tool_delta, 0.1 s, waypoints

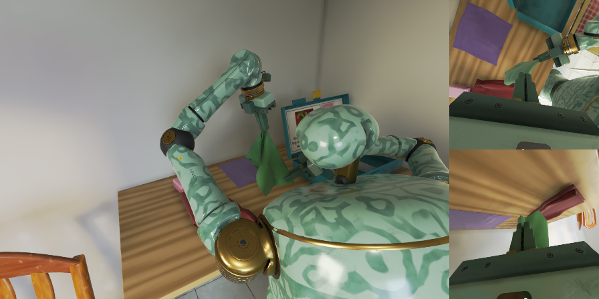R 199 431 691, -74 64 20, -26 0 -96, 2. L 114 231 700, 27 94 21, 60 1 -80, 2. Base. Camera 544, -3 40 92, 100 8 0

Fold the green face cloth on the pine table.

R501498499500502498498 L499497502500500500498 B500500500
